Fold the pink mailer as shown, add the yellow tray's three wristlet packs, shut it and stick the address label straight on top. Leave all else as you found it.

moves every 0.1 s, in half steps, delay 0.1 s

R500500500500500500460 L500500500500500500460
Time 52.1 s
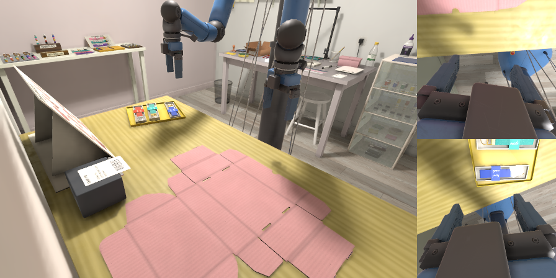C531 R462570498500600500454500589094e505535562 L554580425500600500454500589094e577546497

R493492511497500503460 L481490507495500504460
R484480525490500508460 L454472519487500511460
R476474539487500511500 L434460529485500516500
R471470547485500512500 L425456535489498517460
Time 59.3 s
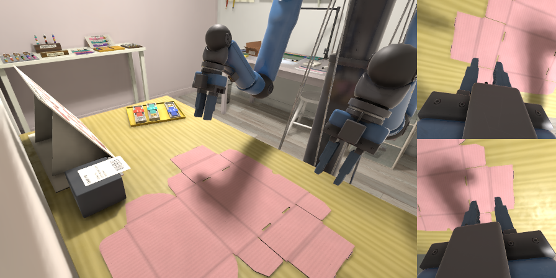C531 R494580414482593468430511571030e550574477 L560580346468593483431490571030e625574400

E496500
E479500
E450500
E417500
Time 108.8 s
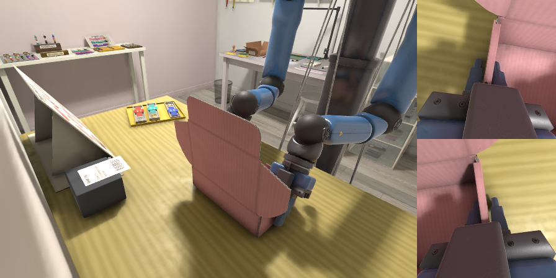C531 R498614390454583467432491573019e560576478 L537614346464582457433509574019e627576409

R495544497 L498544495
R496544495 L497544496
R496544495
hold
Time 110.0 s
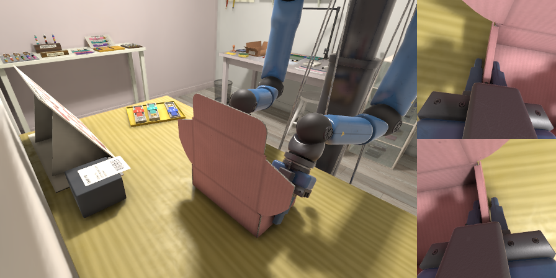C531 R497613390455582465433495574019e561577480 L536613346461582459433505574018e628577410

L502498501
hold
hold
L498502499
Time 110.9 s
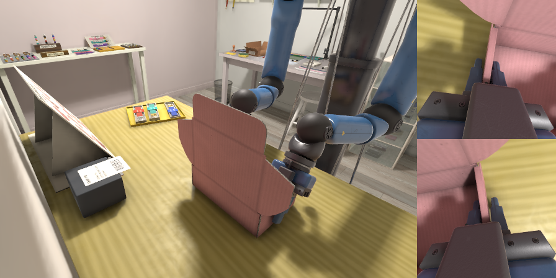C531 R497612390454581464433495574019e561577481 L536612346460581458433505574018e628576410

R500496500500500500511 L500506500
R501488503 L500510500498500499500
R507472508496500498500 L500510500496498498500
R513458514496500495500 L500514500497498496500
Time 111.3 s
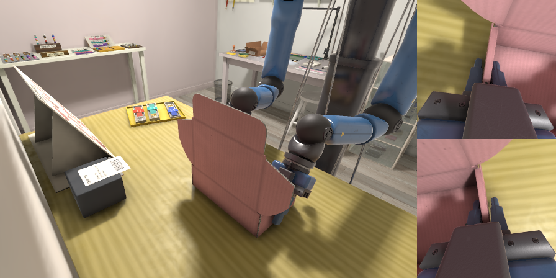C531 R497611390454581464433495574019e561577480 L536613346460581457433506574018e628576410

R515452515496498495500 L500516500
R514448516497502489500 L500520500496500498500
R500434522496520460500 L500522500
R486418527496538430520 L500526500496498498500
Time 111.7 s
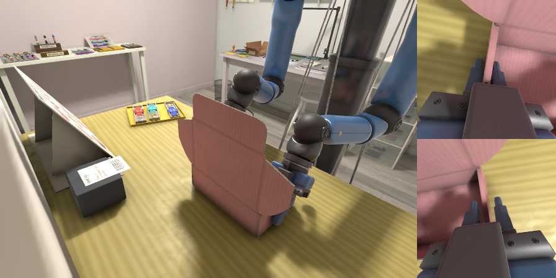C531 R501598394461584462435504576030e562577482 L536613346462581456433509574018e627576410

R479408527489544420500
R474406525480548420500 L499526502
R468404519468552423500
R462404512462554422500
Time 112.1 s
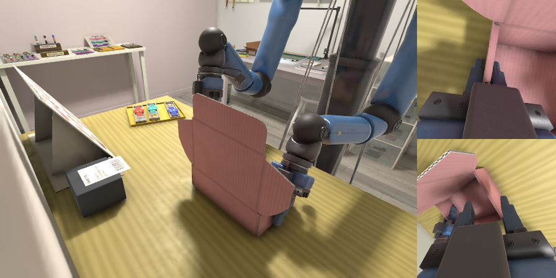C531 R497577400500590457478542588050e546571471 L536614346463582456433510574018e627576410

R457408500466552413500
R453410487478546403500
R450418470492536397500
R453430451504524396500
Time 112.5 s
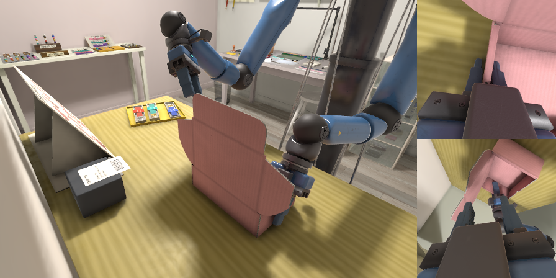C531 R489559400529570435538554575050e528564472 L536614346464582456433510574018e627576410

R474454428509516399500
R498480413511512409500
R519504424508506446500
R533518445503504481464
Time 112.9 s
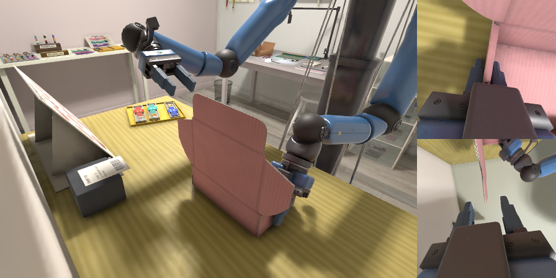C531 R484548384564536431573501568050e513550464 L536614346464582457433509574018e627576410

R537524454
R535524459500500500460
R520516474500500500460
R503508490500500500470
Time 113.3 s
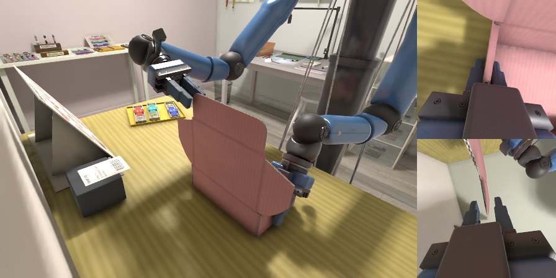C531 R492551375564534431574498568023e517552460 L536614346464582457433509574018e627576410

hold
hold
hold
R498502499497500505500
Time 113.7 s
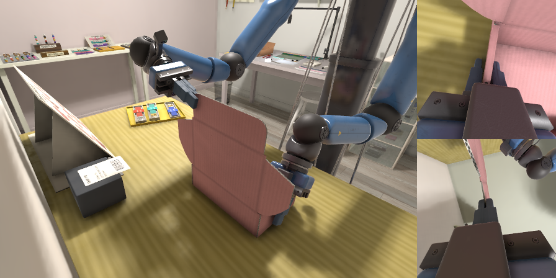C531 R492552375564534431574498568002e517552460 L536614346464582457433509574018e627576410

R504504505480500521500
R510506512463500542500
R516512517447500558500
R518518518436500571500
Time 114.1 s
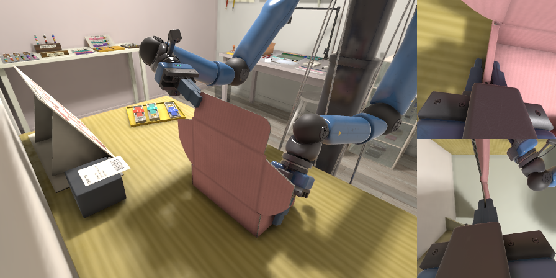C531 R495552377556532424571528565002e522557463 L536614346463582457433509574018e627576410

R515524515431498577500
R511528513431500577500
R509532509433500573500
R506532505436500571500
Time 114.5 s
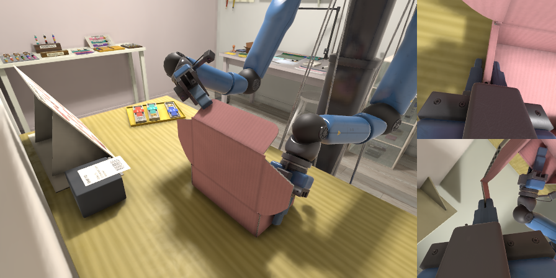C531 R498556381543519412543582539002e536569474 L536614346464582456433510574018e627576410

R502532501438500567500
R497530496439500565500
R493530492442500565500
R489528490442502565500
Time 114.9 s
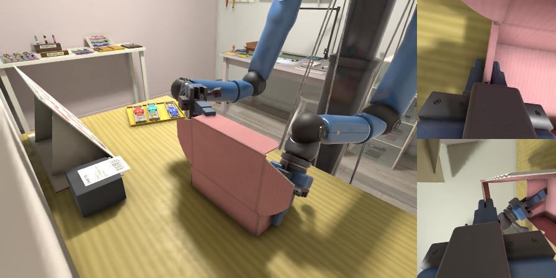C531 R500564382540494408488598488002e543573479 L536614347464582456433510573019e626576410

R491520491456502547500
R497498496500502500500
R504480502541502456534
R504472505554502438500
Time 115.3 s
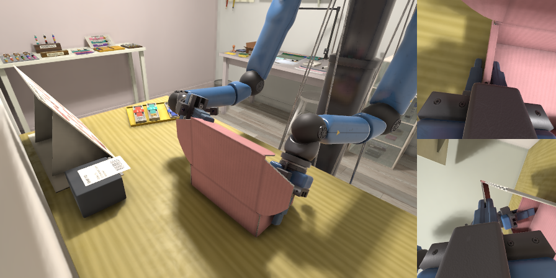C531 R499566381541488409473593475002e541571478 L536614347464582456433510573019e627576410

R502472501557500437500
R497472496558500435500
R494474495554500438500
R494486495534500461500
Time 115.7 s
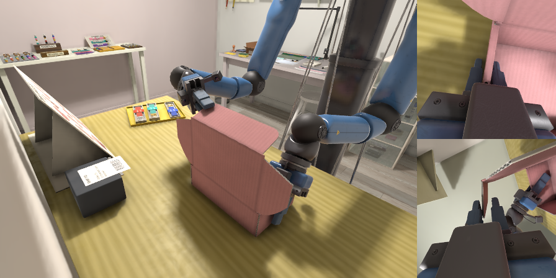C531 R499559382539510408521596519028e542572478 L536614347464582456433510574018e626576410

hold
hold
R499502497500500500500
hold
hold
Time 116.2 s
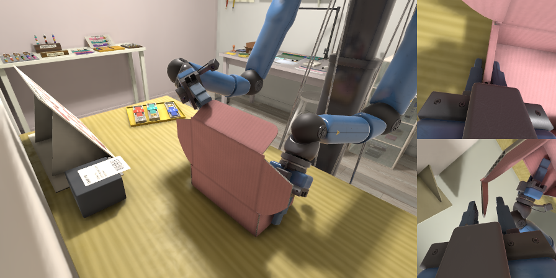C531 R499558381540514410531591528036e539571477 L536614347464582456433510574018e626576410

hold
hold
R497502494
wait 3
R480496535 L502524496496500503512
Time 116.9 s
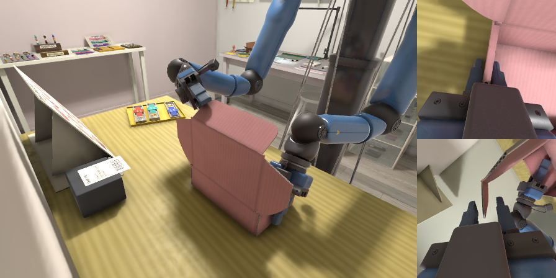C531 R499558381540514410531591528036e539571476 L536614347464582456433510574018e626576410

R461490575501496503526 L501520498
R453496586503484515500 L497508501
R452506583508470529500 L495490504495500504500
R453512586508464536500 L502468510500500509500
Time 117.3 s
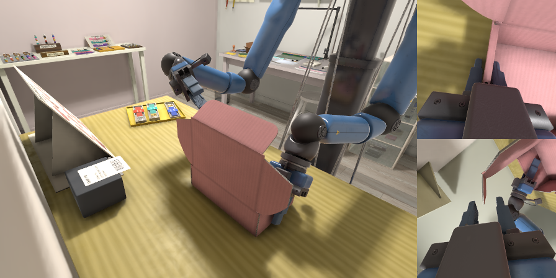C531 R493556394544517412525592530037e535570480 L536614347465583456433510574024e626576410

R456514594507468539500 L512448515503500511500
R459516601501490546500 L519440519508500511500
R459520605496510552500 L520438517508506511500
R463526607495516558500 L522432505506530505500
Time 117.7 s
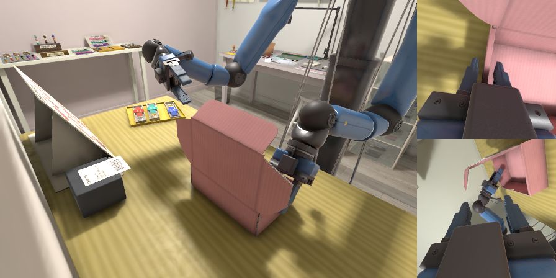C531 R482560414551535422490593536062e524565483 L538604350459582459433503574030e629577411

R463528607500514565500 L524426488502554501520
R460532608508510572500 L524424476502566501500
R460536608518506579500 L519424472503568499500
R462538609531496584500 L515424467501568498500
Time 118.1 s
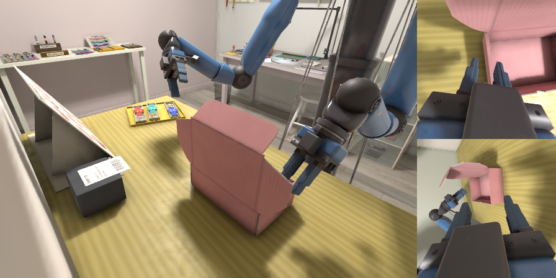C531 R474566439520553418451578538062e533570494 L543588349446582479462499593030e629576407

R463540611543488583500 L513426462501568498500
R465542612556478579500 L510428455499566502500
R465544610567470571500 L504432448495562504500
R467544607571462555500 L494440443490556511500
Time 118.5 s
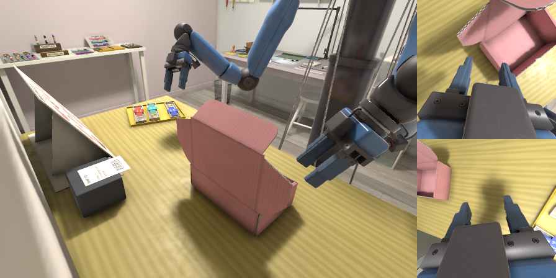C531 R466574464485577438414521547062e541574498 L546571340443581509514499599050e620569387

R468548605573458538500 L482450439485552517500
R469550603569456520500 L463472445483552511500
R473554601561456504500 L451492455485550503500
R476558594550456490500 L464502474491532500500
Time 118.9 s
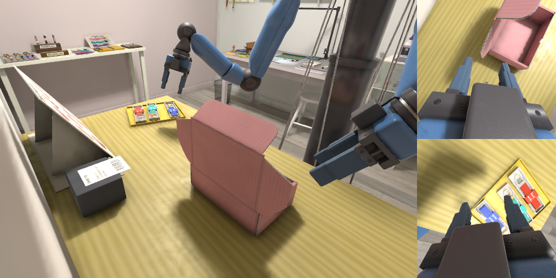C531 R459585487472593476404475515062e542574498 L542561327443578525553511584050e613556370

R478562586537458481500
R486564576524460474500 L499500502
R493564562516464472500
R496540534508480484500
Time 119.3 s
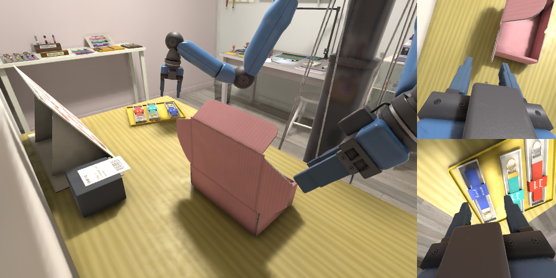C531 R454598506489599497403488477062e534571501 L537561324447579530564514575050e609550365

R497512510503494495500
R500500500
hold
hold
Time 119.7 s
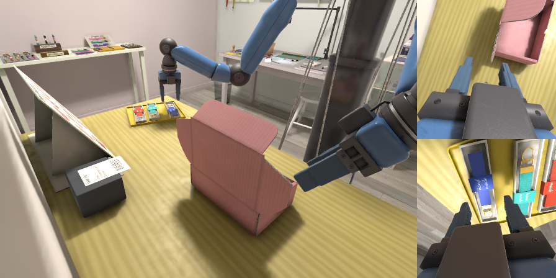C531 R454604511497600500405497468062e531570502 L537561324447579530564514575050e609551365

hold
R501498503
L502498501
R501498503 L502498501
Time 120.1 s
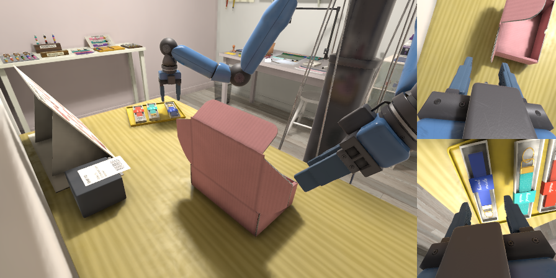C531 R454603511497600500405497468062e531570502 L538561324447579530564515575050e609551365

hold
hold
R502518496499500497500
R501534494
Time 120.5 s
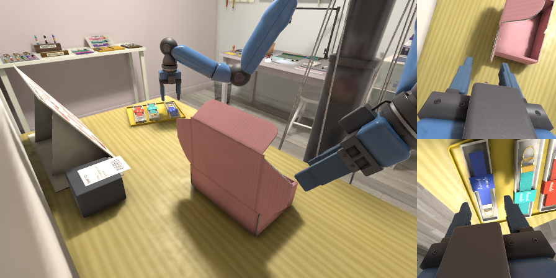C531 R454603511497600500405497468062e531570502 L538561324447579530564515575050e609551365

R501540494500500496500
R502538496500500496500
R501532498
R500524500
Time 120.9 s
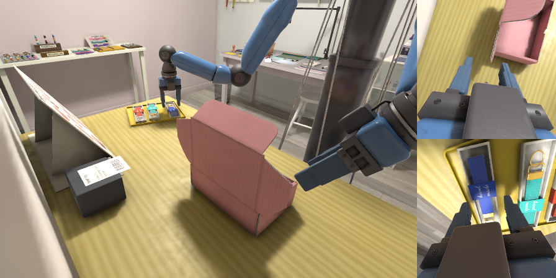C531 R454612510500600500405500468062e532570501 L538561324447579530564514575050e609551365

R494512499
R490504497
R488500496
R488500496
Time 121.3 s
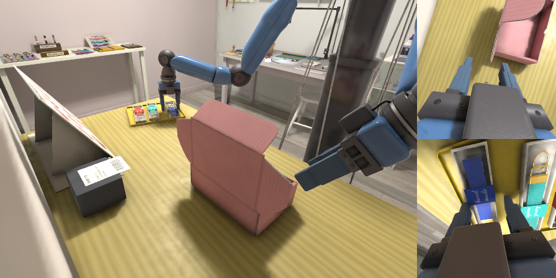C531 R454615510500600500405500468062e531570501 L538561324447579530564514575050e609551365

R496500498
R505502503
R505506503
R502510501
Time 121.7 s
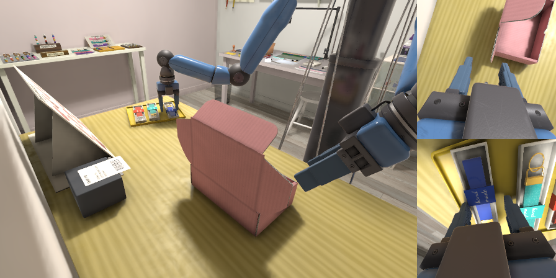C531 R452615509500600500405500468062e531570501 L538561324447579530564514575050e609551365

hold
hold
R500500500500500500481
hold
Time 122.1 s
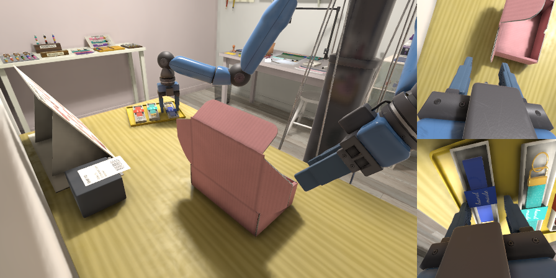C531 R452617509500600500405500468062e531570501 L538561324447579530564514575050e609551365

hold
hold
hold
hold
R505462496
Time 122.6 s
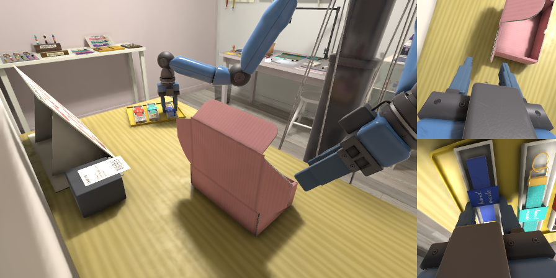C531 R453617509500600500405500468045e531570501 L538561324447579530564514575050e609551365

R507424490499500502500
R516414474502500514500
R527420456501500528500
R538432434498496530500
